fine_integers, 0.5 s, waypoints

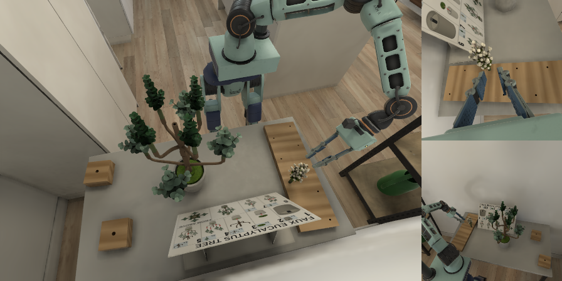R 526 163 168, 9 -62 -78, -99 -15 1, 31. Base. Camera 756 -263 843, -51 8 -86, 21 98 -3
52590,16305,16802,19830,-16986,6907,3078,0,0,0

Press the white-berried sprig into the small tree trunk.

54298,14650,11006,20288,-16775,6918,3078,-20,9,-1
